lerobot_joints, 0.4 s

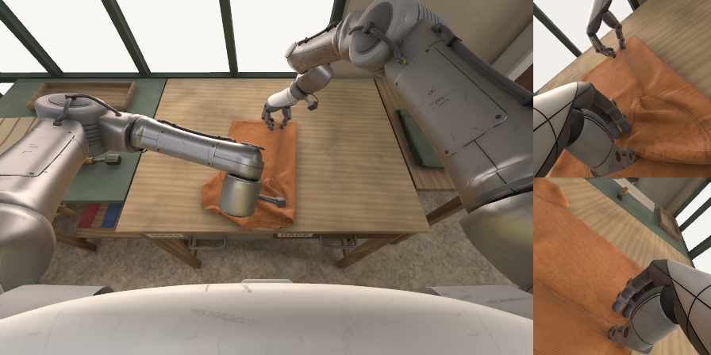R joints 93 14 -139 45 -160 -43 -96, 717 -36 827, 0 0 -100, 8 100 0, 20, tips 15 32 134, 25 68 136, 6 69 135, -12 68 131. L joints 63 34 -87 124 -154 93 -75, 435 38 832, 0 0 -100, -100 0 0, 23, tips 15 -31 134, 25 -70 135, 6 -71 135, -12 -70 132. Torso joints 764. Base. Head 0 59. Camera 125 1 1447, 51 0 -86, 0 -100 0
{"right_j1.pos": 93.0, "right_j2.pos": 14.1, "right_j3.pos": -139.3, "right_j4.pos": 44.8, "right_j5.pos": -160.4, "right_j6.pos": -43.1, "right_j7.pos": -95.9, "right_grip.pos": 19, "right_thumb_x.pos": 15.5, "right_thumb_y.pos": 31.9, "right_thumb_z.pos": 134.5, "right_index_x.pos": 25.3, "right_index_y.pos": 67.5, "right_index_z.pos": 135.8, "right_middle_x.pos": 6.4, "right_middle_y.pos": 68.5, "right_middle_z.pos": 135.2, "right_ring_x.pos": -11.8, "right_ring_y.pos": 67.6, "right_ring_z.pos": 131.4, "left_j1.pos": 63.3, "left_j2.pos": 33.8, "left_j3.pos": -86.6, "left_j4.pos": 124.0, "left_j5.pos": -154.0, "left_j6.pos": 93.2, "left_j7.pos": -74.7, "left_grip.pos": 22, "left_thumb_x.pos": 15.4, "left_thumb_y.pos": -31.3, "left_thumb_z.pos": 133.8, "left_index_x.pos": 24.8, "left_index_y.pos": -69.7, "left_index_z.pos": 134.9, "left_middle_x.pos": 6.2, "left_middle_y.pos": -70.9, "left_middle_z.pos": 135.0, "left_ring_x.pos": -11.7, "left_ring_y.pos": -69.5, "left_ring_z.pos": 131.5, "t1.pos": 764.3, "forward.pos": 0.0, "left.pos": 0.0, "turn_left.pos": 0.0, "pan.pos": 0.1, "tilt.pos": 58.9}

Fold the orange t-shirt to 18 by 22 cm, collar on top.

{"right_j1.pos": 93.8, "right_j2.pos": 14.3, "right_j3.pos": -139.4, "right_j4.pos": 45.6, "right_j5.pos": -160.2, "right_j6.pos": -43.0, "right_j7.pos": -95.7, "right_grip.pos": 21, "right_thumb_x.pos": 15.7, "right_thumb_y.pos": 30.6, "right_thumb_z.pos": 134.7, "right_index_x.pos": 24.6, "right_index_y.pos": 69.5, "right_index_z.pos": 135.4, "right_middle_x.pos": 6.4, "right_middle_y.pos": 69.8, "right_middle_z.pos": 135.3, "right_ring_x.pos": -11.8, "right_ring_y.pos": 69.9, "right_ring_z.pos": 131.4, "left_j1.pos": 63.8, "left_j2.pos": 34.2, "left_j3.pos": -86.1, "left_j4.pos": 124.3, "left_j5.pos": -153.2, "left_j6.pos": 93.3, "left_j7.pos": -74.9, "left_grip.pos": 21, "left_thumb_x.pos": 15.9, "left_thumb_y.pos": -30.9, "left_thumb_z.pos": 133.7, "left_index_x.pos": 24.6, "left_index_y.pos": -69.5, "left_index_z.pos": 135.0, "left_middle_x.pos": 6.5, "left_middle_y.pos": -70.4, "left_middle_z.pos": 135.2, "left_ring_x.pos": -11.7, "left_ring_y.pos": -69.3, "left_ring_z.pos": 131.4, "t1.pos": 764.4, "forward.pos": 0.0, "left.pos": 0.0, "turn_left.pos": 0.0, "pan.pos": 0.1, "tilt.pos": 58.9}
